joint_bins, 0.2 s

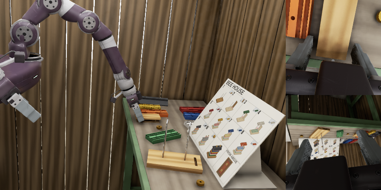R joints 53 -7 38 143 75 42 12, 259 -210 234, 46 46 -76, -69 72 2, 93. L joints 20 37 65 49 51 4 -57, 535 354 28, 43 11 -90, 24 -97 0, 78. Torso joints 818. Base. Camera 625 -938 555, -6 95 -31, 99 9 9

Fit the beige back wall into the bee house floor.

128 128 128 128 128 128 128 164 128 128 128 128 128 129 128 105 128 128 128 128
